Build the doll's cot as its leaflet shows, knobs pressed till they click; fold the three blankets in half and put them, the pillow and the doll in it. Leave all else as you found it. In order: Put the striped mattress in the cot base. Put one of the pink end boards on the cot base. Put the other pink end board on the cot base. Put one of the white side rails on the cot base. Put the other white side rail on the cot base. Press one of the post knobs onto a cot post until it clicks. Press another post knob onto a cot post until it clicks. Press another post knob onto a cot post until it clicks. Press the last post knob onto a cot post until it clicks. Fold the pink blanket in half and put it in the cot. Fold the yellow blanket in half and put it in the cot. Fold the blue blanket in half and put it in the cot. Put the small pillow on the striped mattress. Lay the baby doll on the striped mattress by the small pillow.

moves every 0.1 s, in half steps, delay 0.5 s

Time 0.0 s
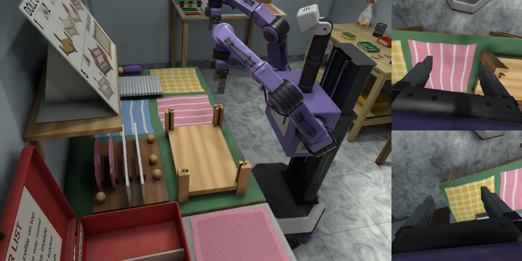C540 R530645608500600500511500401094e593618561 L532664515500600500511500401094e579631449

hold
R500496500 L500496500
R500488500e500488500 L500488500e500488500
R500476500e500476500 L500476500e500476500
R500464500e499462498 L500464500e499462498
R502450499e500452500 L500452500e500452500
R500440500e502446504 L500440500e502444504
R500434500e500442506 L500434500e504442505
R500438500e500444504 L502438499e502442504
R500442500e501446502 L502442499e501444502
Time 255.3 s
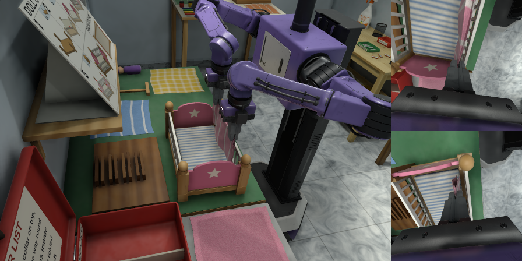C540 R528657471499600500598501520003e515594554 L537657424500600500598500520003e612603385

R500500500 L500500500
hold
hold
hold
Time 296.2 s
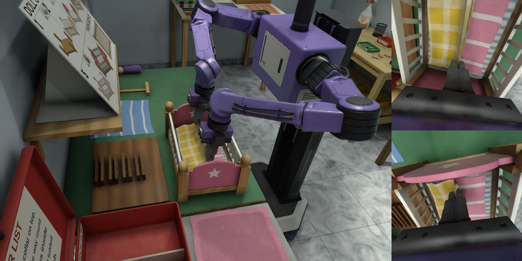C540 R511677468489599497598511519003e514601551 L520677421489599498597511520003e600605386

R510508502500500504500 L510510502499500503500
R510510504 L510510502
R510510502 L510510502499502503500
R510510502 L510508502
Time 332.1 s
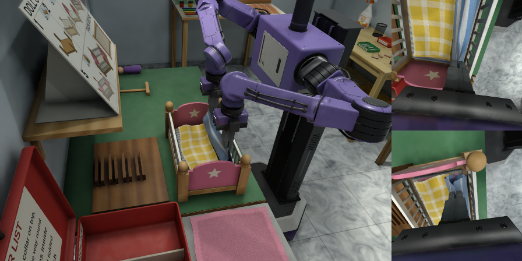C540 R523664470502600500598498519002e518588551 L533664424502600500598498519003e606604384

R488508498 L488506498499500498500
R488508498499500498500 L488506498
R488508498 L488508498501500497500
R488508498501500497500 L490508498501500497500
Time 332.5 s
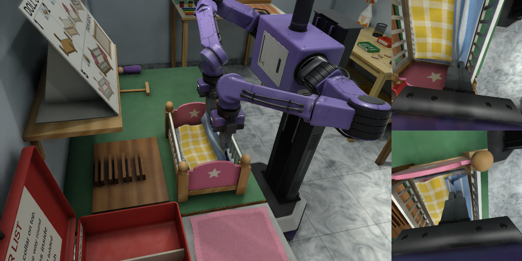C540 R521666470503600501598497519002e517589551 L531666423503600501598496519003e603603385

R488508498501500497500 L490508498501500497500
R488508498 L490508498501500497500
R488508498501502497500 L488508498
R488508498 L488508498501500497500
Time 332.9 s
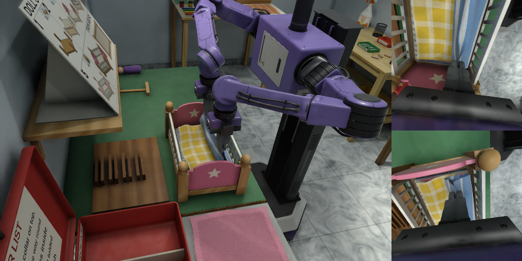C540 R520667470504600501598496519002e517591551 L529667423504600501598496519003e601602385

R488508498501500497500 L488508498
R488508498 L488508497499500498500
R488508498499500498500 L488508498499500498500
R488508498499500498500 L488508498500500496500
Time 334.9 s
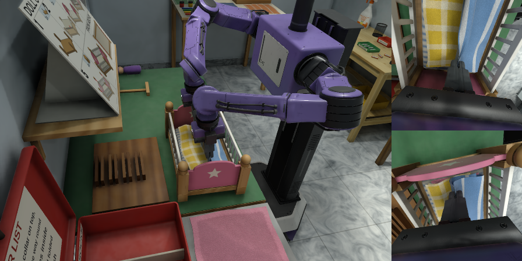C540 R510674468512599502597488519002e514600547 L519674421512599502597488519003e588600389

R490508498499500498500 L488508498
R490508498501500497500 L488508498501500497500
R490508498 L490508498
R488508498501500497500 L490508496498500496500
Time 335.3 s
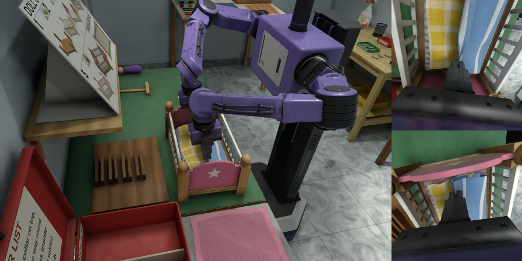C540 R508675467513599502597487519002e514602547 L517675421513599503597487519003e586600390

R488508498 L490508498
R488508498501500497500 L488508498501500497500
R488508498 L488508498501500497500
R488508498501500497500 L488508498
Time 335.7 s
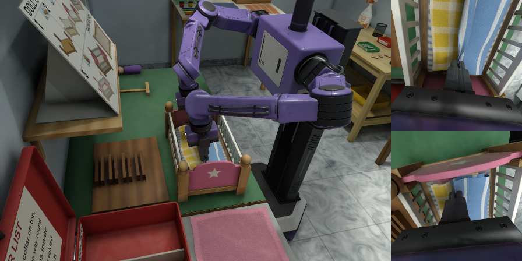C540 R506677467514599503597486519002e514603545 L515677421514599503597486519003e583600391

R490508498499500498500 L490506498501500497500
R493506499499500498500 L493504499
hold
hold
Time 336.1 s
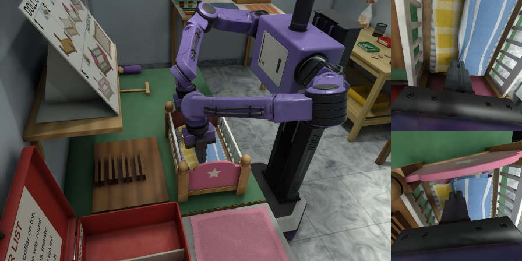C540 R504678467515599503597484519002e515605544 L514678420516599503597484519003e581600392

hold
R498498501
R496496500 L497498499
R493492499 L495496498498500501500
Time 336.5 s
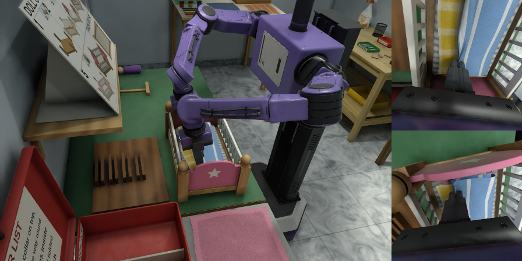C540 R503679466517599503597483519002e515606544 L512679420517599504597483519003e579600392

R490490498 L493494499
R488490497501500502500 L493494499499500503500
R486488497 L493494499
R486488497499500503500 L492494497
R487488499499500503500 L492494497499500503500
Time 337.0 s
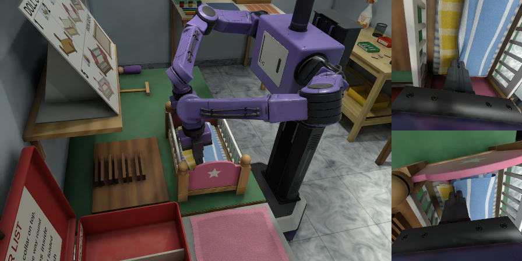C540 R502679466517599503597483519002e515606544 L512679420517599504597483519003e579600392

R487488499 L491494499
R488490498499500503500 L491494499
R490490498 L493494499
R492492497501498502500 L495496498
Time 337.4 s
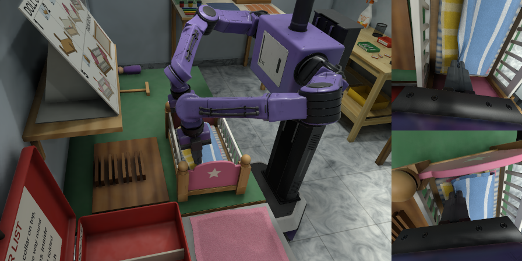C540 R500677466516599503597484519002e515606543 L511678419516599503597484519003e579600393

hold
R497498499
hold
hold
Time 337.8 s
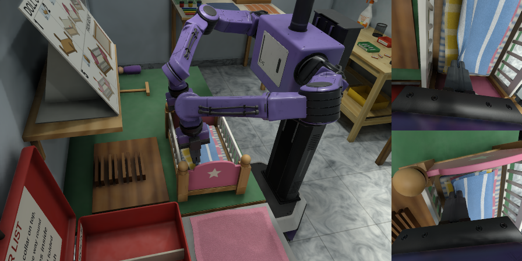C540 R498675465515599502597485519002e515605542 L509677419514599503597485519003e578600393

R501504502
R501508502 L498502501499500503500
R501510502 L498506501
R500510500500502500500 L498506501
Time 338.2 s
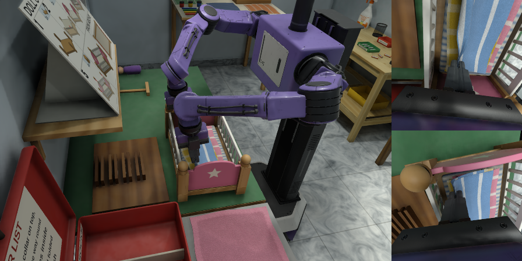C540 R497675465514599503597486520002e516605542 L509677419514599503597485519003e578600393

R500512500 L498506501
R500512500 L498506501
R501508502499500503500
Re495506509
hold
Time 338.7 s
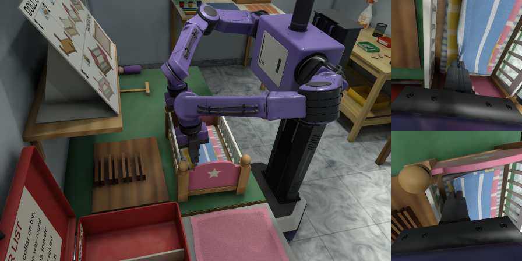C540 R497676465514599503597486520002e516606542 L508677419513599502597486519003e578600393

hold
R498500501
hold
R500500500500500500521 L500500500500498500521
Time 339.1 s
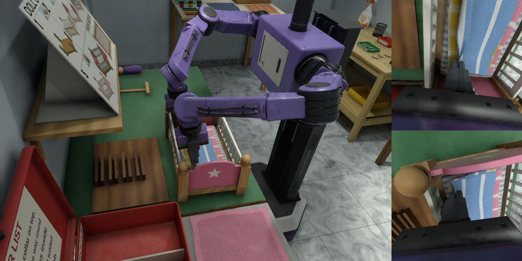C540 R497678465513599503597486519002e515606542 L508678419513599502597487519003e578600393

hold
hold
hold
hold
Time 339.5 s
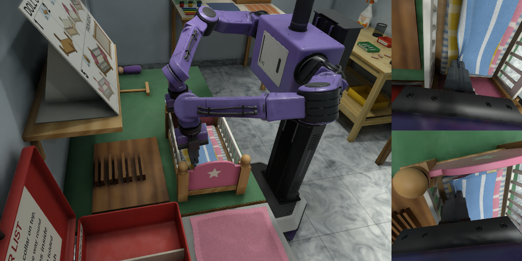C540 R497678465513599502597487519002e515607542 L508678419513599502597487519003e578600393

hold
hold
R498496501 L500496500
R497492499 L498492501
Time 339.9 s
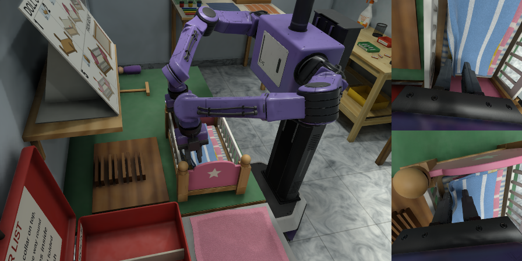C540 R497678465513599502597487519023e515607542 L508678419513599502597487520024e578600393

R496486500 L497486499501502502500
R496482500 L496484500
R496480500501500502500 L495480498
R496480500 L493480499499500503500
R495480498499500503500 L494480500499500503500
R495478498499500503503 L496480500499500503503
R500474500500500504500 L500474500500500504500
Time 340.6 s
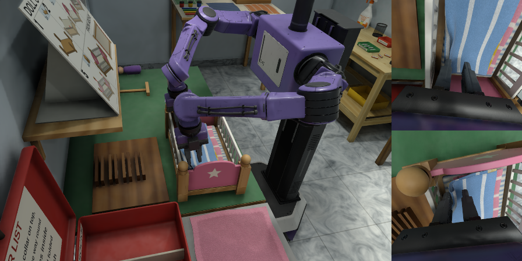C540 R497676465513599502597487519023e515606542 L508677419513599503597487520024e578600393

R505470502500500504506 L502468499500500504504
R512464503500500506500 L507460501499500507500
R517458504499500507505 L512456502499500507506
R522456506499500507500 L517450504499500507500
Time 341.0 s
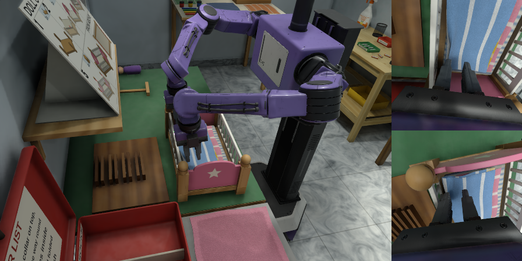C540 R496672465512599502597488519026e516604542 L507673419511599502597489519027e578598393

R526452506499500507507 L522450506499500507507
R531450506499500507500e504464520 L526448506
R534448508498500505508 L531446506498500505507
R534448508498500505500 L535446507498500505500
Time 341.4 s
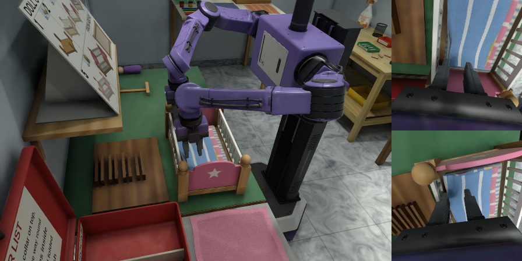C540 R497668465509600502598491519037e516600544 L507668419508600502598492519037e582596392

R534448508498500505503 L536448509499500507504
R531454506500500504500 L531456506
R526464504500500504500 L524464505500500504500
R516478502 L514478503
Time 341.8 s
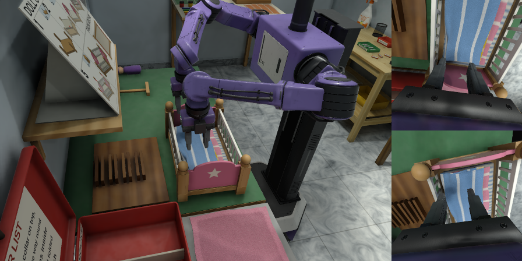C540 R502659466504600501598496519052e517593547 L511659420504600501598496519051e588594391

hold
hold
hold
B501500500
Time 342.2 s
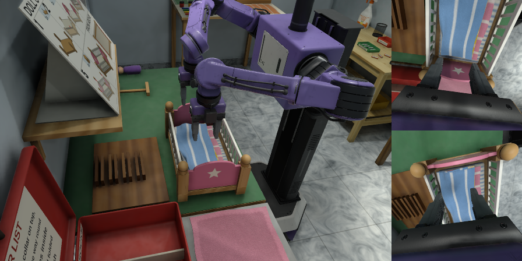C540 R507651467501600500598499519055e519587549 L516652421500600500598500519055e594593389

R501500502 B509500503
B524500509
B539500513
B549500513
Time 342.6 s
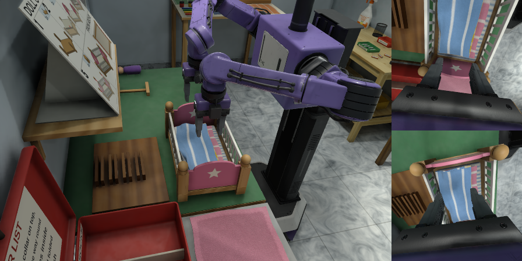C540 R508650467500600500598500519055e520586550 L518650421500600500598500519055e596593389

B553500515
B551500516
B542500515
B527500511
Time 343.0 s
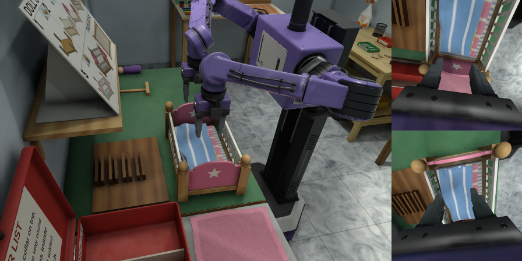C540 R505649463500600500598500522055e510586545 L515649417499600500598501522055e591593386

hold
hold
hold
hold
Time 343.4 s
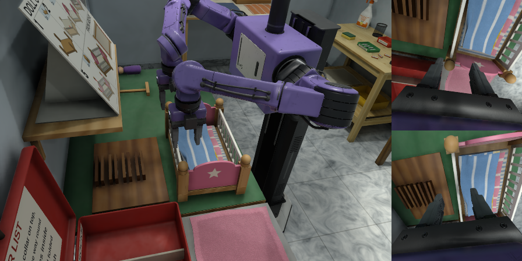C540 R484650452501600500597499526055e488586534 L497650406500600500596500526055e576593379

hold
hold
hold
hold
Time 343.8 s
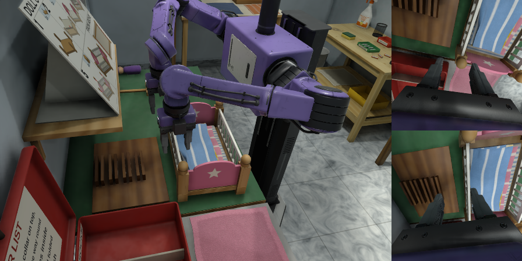C540 R481649449500600500596500527055e486586533 L495650404500600500596500527055e575593379

hold
hold
R498500501 L499500498
R497500512500498500500 L504500494
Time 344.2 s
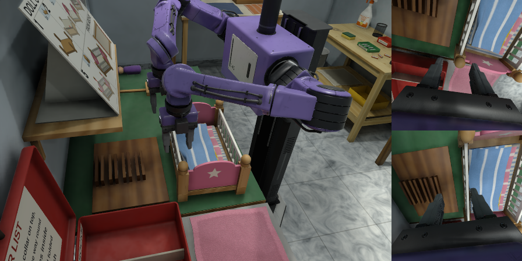C540 R481650449501600500596499527055e486586532 L495650403500600500596500528055e575593379

R492500527503494501500 L508498488
R485502547503488503500 L515498479
R479504563505484502500 L520496470
R474506583506480504500e476496571 L526496459
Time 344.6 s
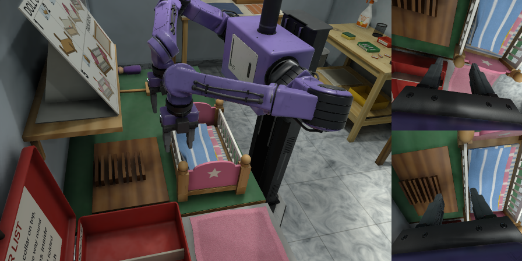C540 R481650449500600500596500527055e486586532 L495650403500600500596500528055e575593379

R470506599509476505500e475498584 L529496451
R466506610509474505500e476500593 L532496447
R464506615509474505500e480502597 L533496445
R464506615509474505500e485504598 L533496445
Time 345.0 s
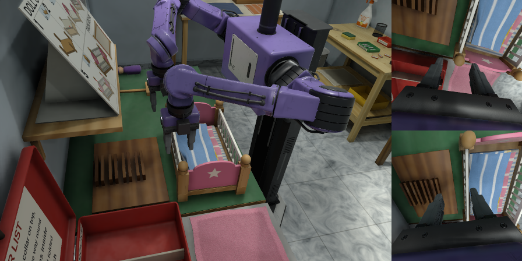C540 R480650454500600501595500531055e484585538 L496650401500600500596500528055e578594378

R464506615509474505500e489508598 L535496444
R464506615511472506500e496510597 L535496444
R463506613511472506500e500514598 L535496444
R463508613511472506500e504518596 L533496445
